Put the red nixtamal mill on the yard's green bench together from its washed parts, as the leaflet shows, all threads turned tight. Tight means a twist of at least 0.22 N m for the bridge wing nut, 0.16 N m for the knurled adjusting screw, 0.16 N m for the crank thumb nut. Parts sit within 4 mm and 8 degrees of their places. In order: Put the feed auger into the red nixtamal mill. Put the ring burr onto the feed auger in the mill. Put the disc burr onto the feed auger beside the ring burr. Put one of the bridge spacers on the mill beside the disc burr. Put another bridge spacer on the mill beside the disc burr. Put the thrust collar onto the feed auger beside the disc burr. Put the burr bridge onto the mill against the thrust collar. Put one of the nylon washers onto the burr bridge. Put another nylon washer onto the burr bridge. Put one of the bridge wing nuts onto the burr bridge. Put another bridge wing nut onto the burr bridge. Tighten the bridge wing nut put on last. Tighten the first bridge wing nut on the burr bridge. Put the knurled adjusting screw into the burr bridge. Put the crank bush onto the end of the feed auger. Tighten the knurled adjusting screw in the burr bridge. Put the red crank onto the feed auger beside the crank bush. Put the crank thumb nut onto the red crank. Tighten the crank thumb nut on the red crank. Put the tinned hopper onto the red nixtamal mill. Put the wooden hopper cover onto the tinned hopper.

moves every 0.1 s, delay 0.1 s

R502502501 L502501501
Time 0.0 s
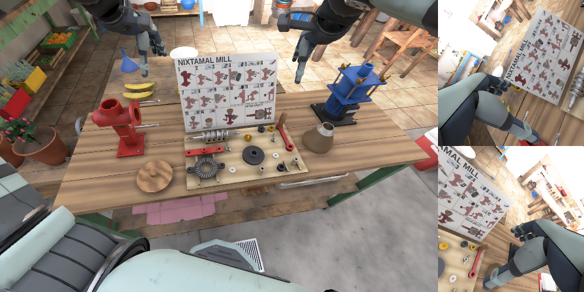C554 R548557354500600500522500597080t513490603i518589604m503590605r489590602e568507265 L461555358500600500476500403081t513510603i518411604m503411605r489410602e414518289

B500503504
B501510517
B503520533
B505530548
B505537559
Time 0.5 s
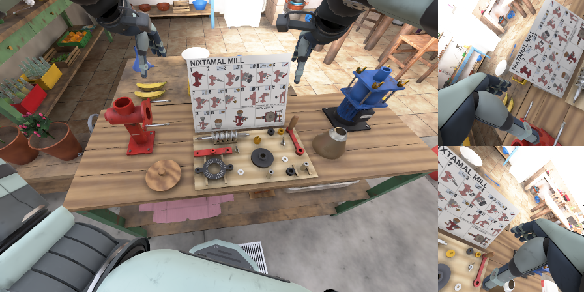C554 R547557354500600500522500597080t513490603i518589604m503590605r489590602e565507266 L459555358500600501476501403081t513510603i518411604m503411605r489410602e412519289

B505542567
B505543568
B506540565
B505535558
B504529547
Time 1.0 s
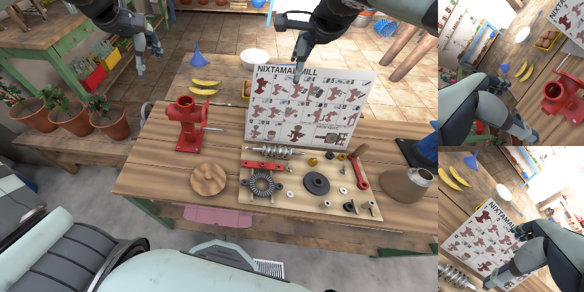C555 R546558352499600499522501597080t513490603i518589604m503590605r489590602e564506257 L458555356499600500476499403081t513510603i518411604m503411605r489410602e410518284

B502521533
B501510517
hold
hold
hold
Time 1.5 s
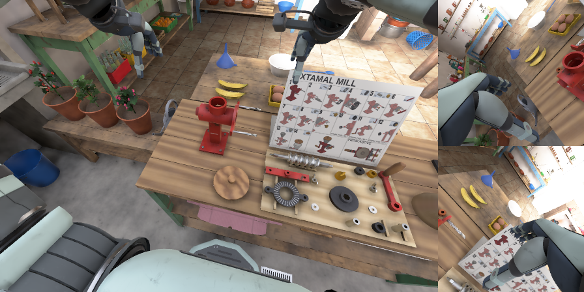C555 R546557352500600500522500597080t513490603i518589604m503590605r489590602e562506261 L458555356500600500476500403081t513510603i518411604m503411605r489410602e407519285

hold
hold
hold
hold
hold
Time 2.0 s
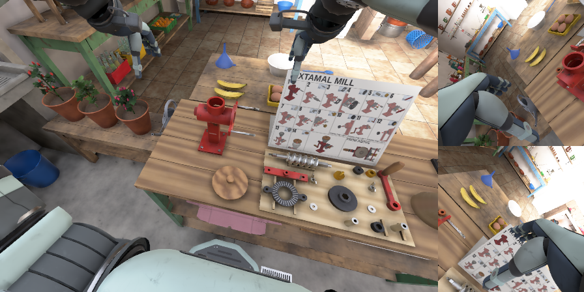C555 R545557352501600500522500598080t513490603i518589604m503590605r489590602e563506261 L457555356500600500476500403081t513510603i518411604m503411605r489410602e408519285

hold
R508515494t500501500i500499500m500499500r500499500 L499505511
R515531490t500504501i500496501m500496500r500496500 L496510524
R521540489t500507501i500493501m500493500r500493500 L496513532
R524542489t500508501i500493501m500490500r500491500 L498514532
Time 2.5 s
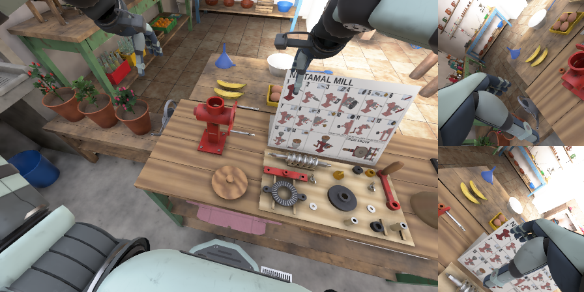C555 R550568349500600500522500597079t513494604i518585605m503586605r490586602e570507261 L456559365500600500476500403081t513510603i518411604m503411605r489410602e410520289

R525543487500501500500t500506500i500495500m500494500r500495500 L498512527
R523542486t500505500i500496500m500495500r500495500 L498508519
R522542486t500504500i500496500m500496500r500496500 L498503509
R523542487t500505500i500498500m500498500r500496500
R523542487t500518500i500491501m500495500 L501499499
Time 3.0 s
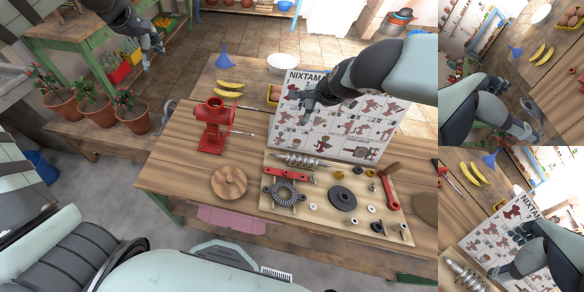C555 R563591343501600500523500597062t513502605i518577606m503577605r490577602e583513261 L455563374500600500476500403081t513510603i518411604m503411605r489410602e413522294

R523543487t500501500i500499500m500499500
R523543488500501501500t500496500e523521507
R523543488i500503499e524523507
R521542488e520523508 L500499498
R517541489e516522509
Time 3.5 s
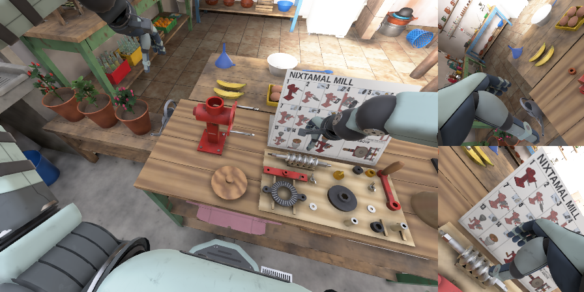C555 R573612338500600500524500597059t513504605i518575605m503576605r490576602e593521263 L455563374500600500476500403081t513510603i518411604m503411605r489410602e413522294

R511536493e510521512
R505528497e505517513
R501516499e502511509
hold
hold
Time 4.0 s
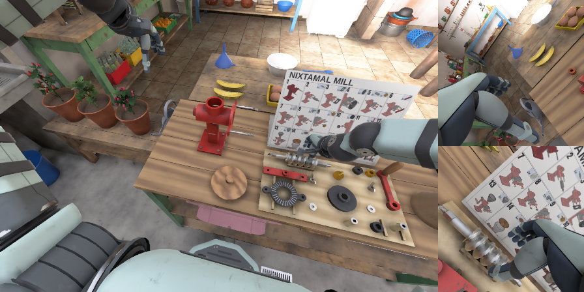C555 R577628335500600500524500597060t513503605i518576605m503576605r490576602e598530268 L455563374500600500476500403081t513510603i518411604m503411605r489410602e412522294

hold
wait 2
R500499499
R500499498 L500499498
hold
hold
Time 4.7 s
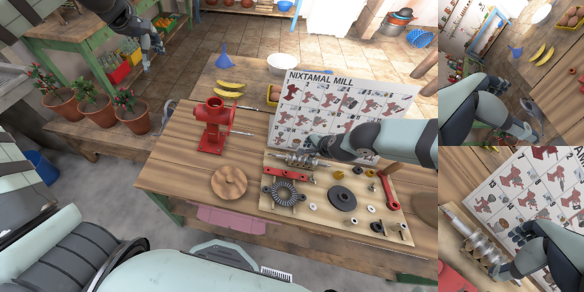C555 R577627335500600500524500597060t513503605i518576605m503576605r490576602e598530268 L455563374500600500476500403081t513510603i518411604m503411605r489410602e412522294

hold
hold
R501510500500499499500
R501520501500498499500
R501522500 L501499499
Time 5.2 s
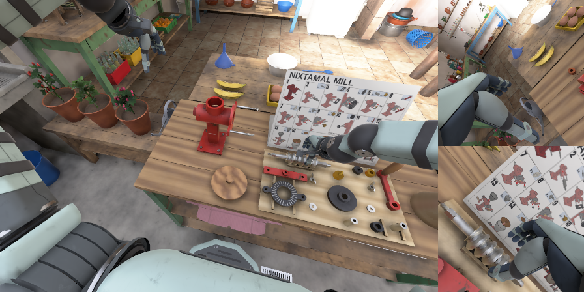C555 R578631336500600500523500597060t513503605i518576605m503576605r490576602e598533270 L455563374500600500476500403081t513510603i518411604m503411605r489410602e413522294

R500519499
R500518499
R500516499
R500510499
hold
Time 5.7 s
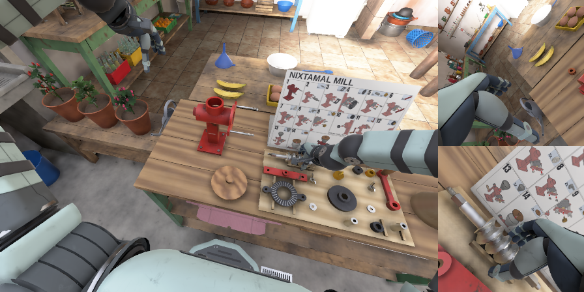C555 R578640336500600500522500597060t513503605i518576605m503576605r490576602e598538274 L455563374500600500476500403081t513510603i518411604m503411605r489410602e413522294

hold
R500499498
Rt500501500i500497500m500498500r500498500
Rt500504500i500494500m500495500r500495500
Ri500494500m500495500r500495500
Rt500504500i500494500m500495500r500495500
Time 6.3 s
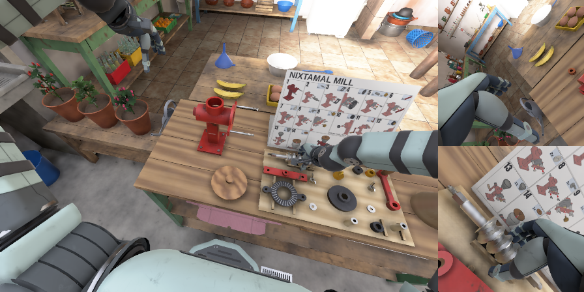C555 R578641336500600500522500597054t513505605i518571605m503572605r490573602e598538274 L455563374500600500476500403081t513510603i518411604m503411605r489410602e413522294

Rt500504500i500495500m500495500r500495500
Ri500498500m500495500r500495500
Rt500504500i500501500m500495500r500495500
Rt500504500i500501500m500501500r500501500
Rt500504500m500501500r500501500
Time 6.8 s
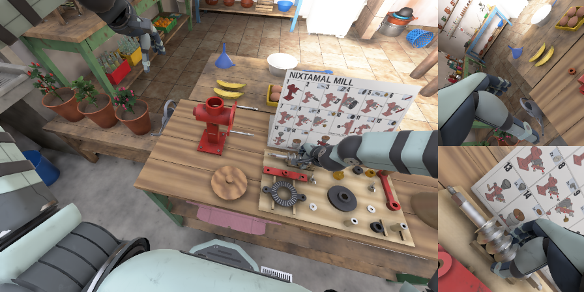C555 R578641336500600500522500597045t513510605i518568605m503567606r490567602e598538274 L455563374500600500476500403081t513510603i518411604m503411605r489410602e413522293

Rt500504500
Rt500504500
Rt500500499
Rt501516497i500490499m500494499r500497500
Rt503533490i500480497m500489498r500495499
Rt505543481i499474494m500485496r500493499
Rr500492499
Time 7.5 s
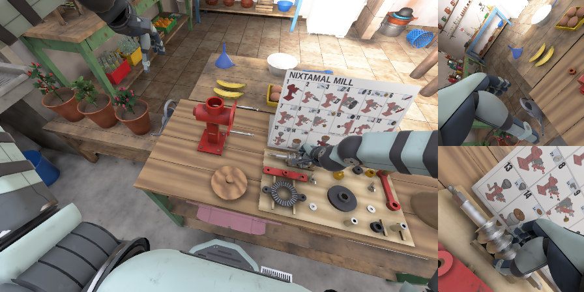C555 R578641336500600500522500598038t513517604i517567605m503568605r489568602e598538274 L455563374500600500476500403081t513510603i518411604m503411605r489410602e413522294

R500499499500500500500t505543480i499473493m500484496
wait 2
R500485499
R499470500
R494459503
R488453504
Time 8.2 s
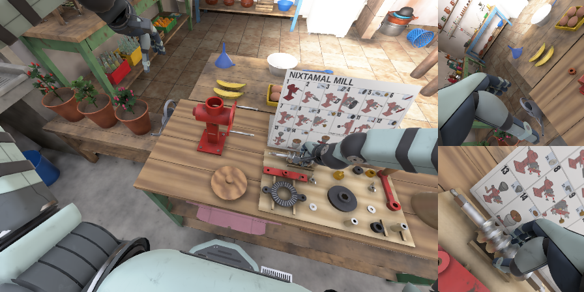C555 R577636335500600499522501598038t515516605i517567605m502566605r489566602e597535271 L455563374500600500476500403081t513510603i518411604m503411605r489410602e412522293

R478456508t502543479r501493499 L498499497
R470463512e478484505
R466468515500501500500e474488510
R465469515e471488510
R464469515e469489509
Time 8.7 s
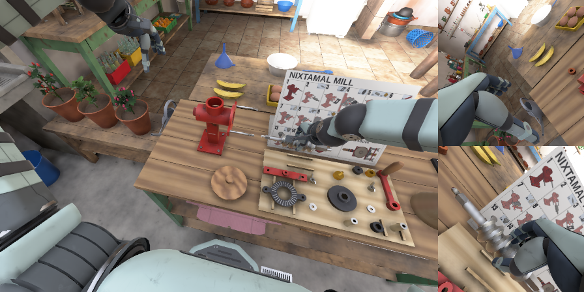C555 R564615342500600499523501597038t515516605i517567605m502566605r489566602e585522271 L455563374500600500476500403081t513510603i518411604m503411605r489410602e412522293

R465472513e471491508
R469480509t500543479e474495509
R475489506e479499509
R486494503501500501500e488501506
Re496501503
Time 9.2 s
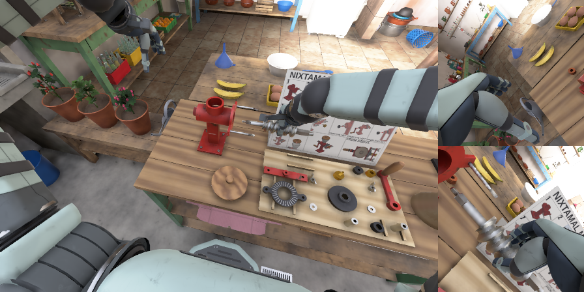C555 R547606348500600499523500597038t514516605i517567605m502566605r489566602e573519275 L455563374500600500476500403081t513510603i518411604m503411605r489410602e413522293

R502496498
hold
hold
hold
hold
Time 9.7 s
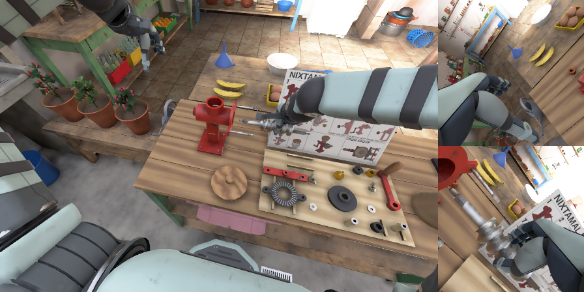C555 R547606348500600500523500597038t513516605i517567605m502566605r489566602e573519275 L455563374500600500476500403081t513510603i518411604m503411605r489410602e412522293

hold
R501496498
hold
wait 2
R491494503501498502500
R481494507501496504500
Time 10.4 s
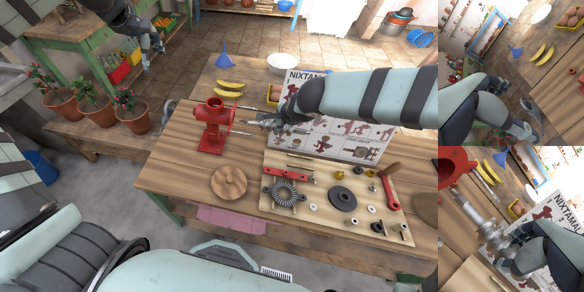C555 R547606348499600500523500597038t513516605i517566605m502566605r489566602e574519275 L455563374500600500476500403081t513510603i518411604m503411605r489410602e412522293

R474494508501496503500
R472496506t501543479m502485495r501493499
R471495506
R472495505
R475496504
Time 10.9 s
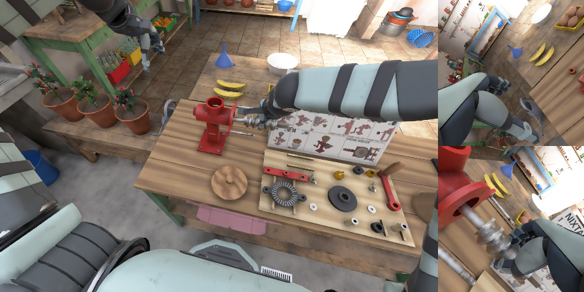C555 R532605352496600501519500598038t511515605i517566605m504566605r490567602e566521279 L455563374500600500476500403081t513510603i518411604m503411605r489410602e413522293

R479497503501500501500
R488496501
hold
hold
Rt505544479i500475493m500486496r500493499
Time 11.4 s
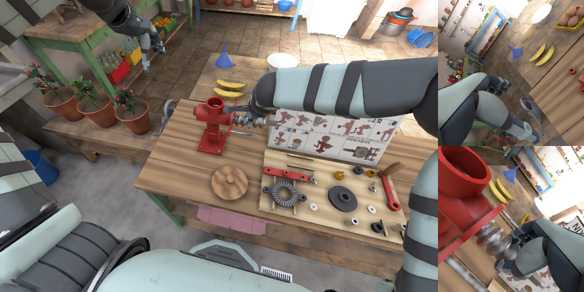C555 R525606354495600501519500598038t510515604i517565605m504566605r490567602e559522281 L455563374500600500476500403081t513510603i518411604m503411605r489410602e413522293

hold
hold
R501496498
Rt506544480
R502495498500500500500
hold
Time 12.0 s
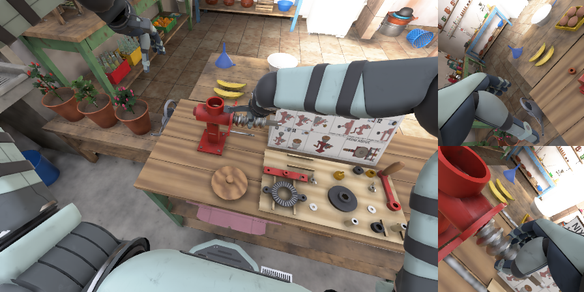C555 R525606354495600501519500598038t510515604i518565605m504567605r490568602e559522281 L455563374500600500476500403081t513510603i518411604m503411605r489410602e413522293

Rt507544479
R500496498500501501500
R500496498501503504500
R500496498502504505500
hold
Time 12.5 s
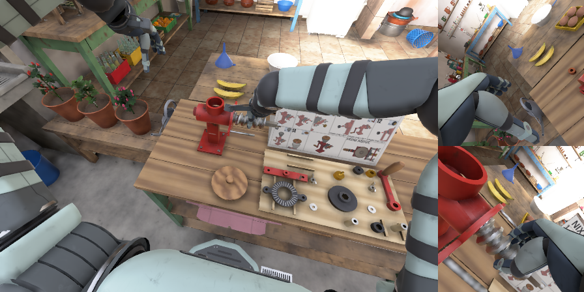C555 R525605354492600502521500598038t512515605i518566605m504566605r490567602e560522281 L455563374500600500476500403081t513510603i518411604m503411605r489410602e413522293

hold
R499495498
R498495499
R497496499
R496496499
